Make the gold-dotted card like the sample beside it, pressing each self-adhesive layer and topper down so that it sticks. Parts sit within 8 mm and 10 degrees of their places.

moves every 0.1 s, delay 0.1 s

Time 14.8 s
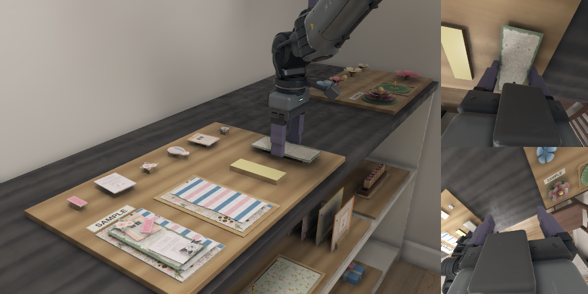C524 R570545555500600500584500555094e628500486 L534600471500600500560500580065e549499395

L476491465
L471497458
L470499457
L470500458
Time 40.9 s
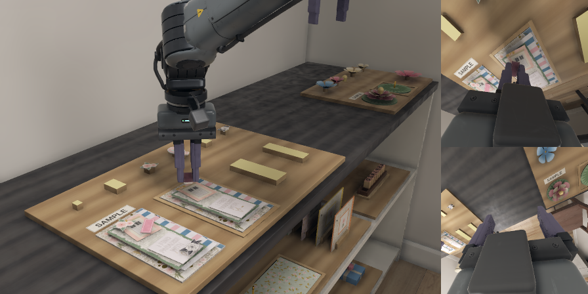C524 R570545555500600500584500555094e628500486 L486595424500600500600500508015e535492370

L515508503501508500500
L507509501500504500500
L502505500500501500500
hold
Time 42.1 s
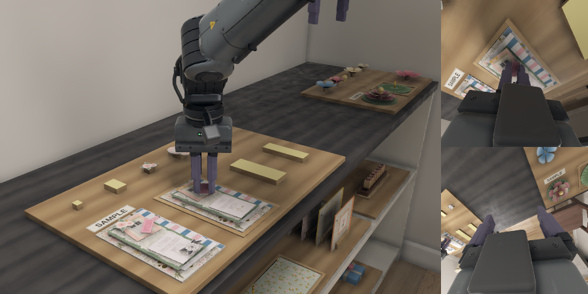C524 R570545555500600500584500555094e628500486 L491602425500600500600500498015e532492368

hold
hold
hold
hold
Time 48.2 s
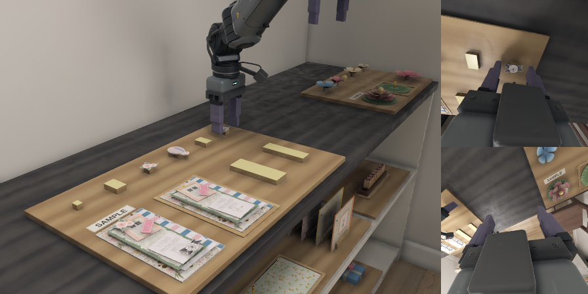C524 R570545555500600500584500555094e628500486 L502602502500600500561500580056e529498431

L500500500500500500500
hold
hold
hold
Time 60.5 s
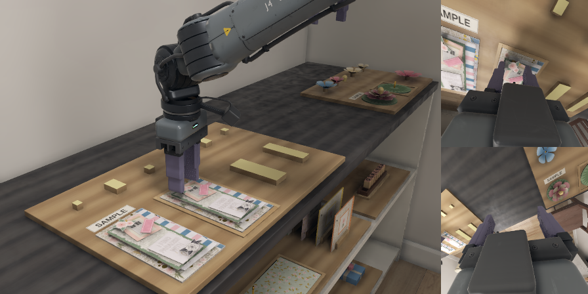C524 R570545555500600500584500555094e628500486 L482600426500600500545500589041e546497385

hold
hold
hold
hold
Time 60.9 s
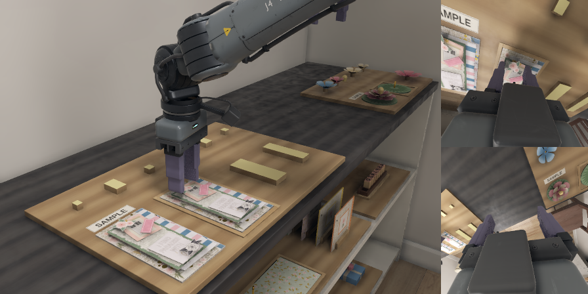C524 R570545555500600500584500555094e628500486 L482600426500600500545500589033e547497385

hold
hold
hold
L500501500
L500504500
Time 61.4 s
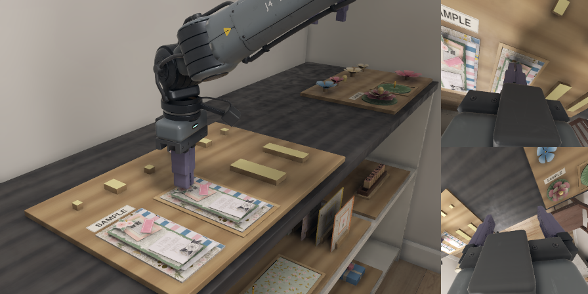C524 R570545555500600500584500555094e628500486 L482600426500600500545500589004e547497385

L500506501
L500507501
L500506500
L500505500
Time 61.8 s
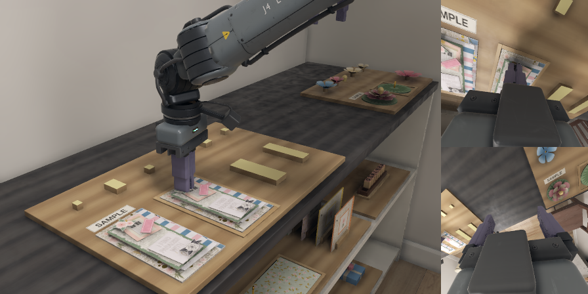C524 R570545555500600500584500555094e628500486 L482602426500600500545500589004e545498385

L500505500500500500500
hold
hold
L500493500
L501479500500500500540
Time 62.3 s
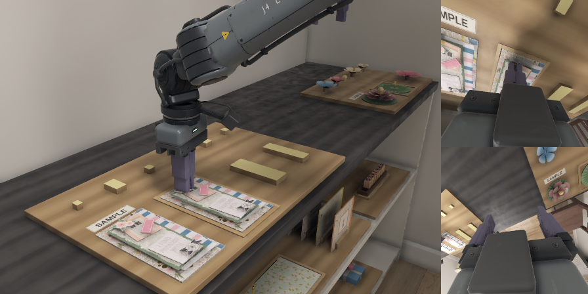C524 R570545555500600500584500555094e628500486 L482601426500600500545500589004e545498385

L506464498500502500540
L514457495500504500540
L525459492500506500540
L531463491500508500540
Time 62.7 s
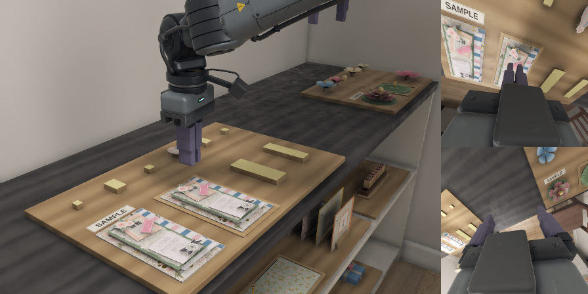C524 R570545555500600500584500555094e628500486 L486585425500600500549500587015e554495383

L530470491500508500540
L525477492500506500540e523485487
L517484495500505500540e513489488
L511491496500503500528e507493493
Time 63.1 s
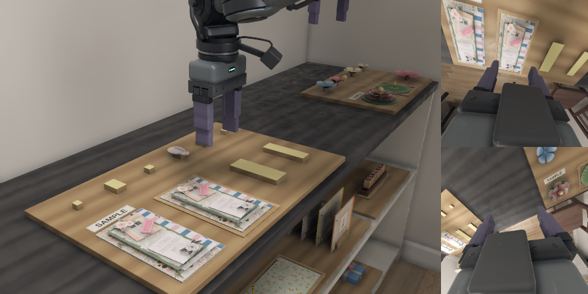C524 R570545555500600500584500555094e628500486 L498573421500600500558500582073e568488378

L505496498e503497497
L502499500e501500500
Le500501501
hold
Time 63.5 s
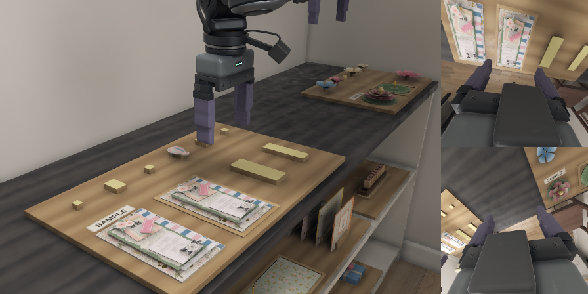C524 R570545555500600500584500555094e628500486 L500571420500600500559500581093e570486375

hold
hold
hold
hold
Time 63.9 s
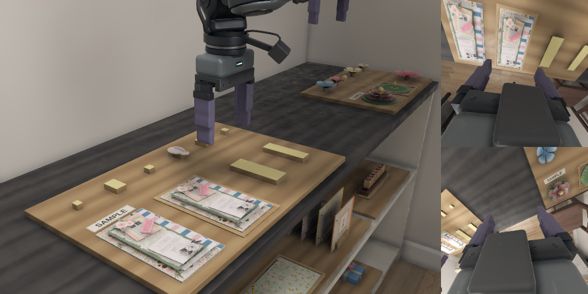C524 R570545555500600500584500555094e628501486 L500571420500600500559500581093e570487375

hold
hold
hold
hold
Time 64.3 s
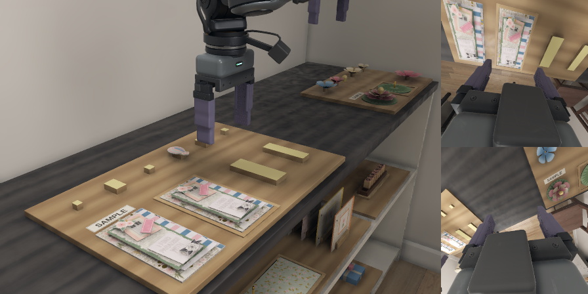C524 R570545555500600500584500555094e628501486 L500571420500600500559500581093e570487375

done
